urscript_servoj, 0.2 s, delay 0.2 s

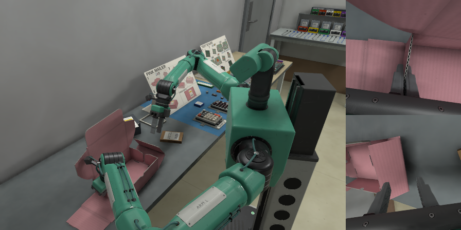R joints 107 48 -99 127 -82 58 -82, 471 -84 130, 15 45 -88, -28 -83 -47, 48. L joints 89 55 -92 112 75 -69 36, 609 237 36, 35 -15 -93, -40 -92 0, 2. Torso joints 474. Base. Camera 216 869 812, 15 -84 -52, -98 -18 0
servoj([1.8761, 0.8398, -1.7329, 2.2205, -1.4349, 1.0113, -1.4380]) # right
rq_move(145) # right
servoj([1.5463, 0.9587, -1.6036, 1.9492, 1.3135, -1.2068, 0.6307]) # left
rq_move(251) # left
set_torso([0.474])
set_base([0.000, 0.000, 0.0000])

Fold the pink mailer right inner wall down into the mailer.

servoj([1.7716, 0.8723, -1.7450, 2.2416, -1.5656, 0.8472, -1.4263]) # right
servoj([1.5407, 0.9512, -1.6091, 1.9372, 1.3114, -1.2069, 0.6321]) # left
rq_move(255) # left
set_base([0.000, 0.000, -0.0001])
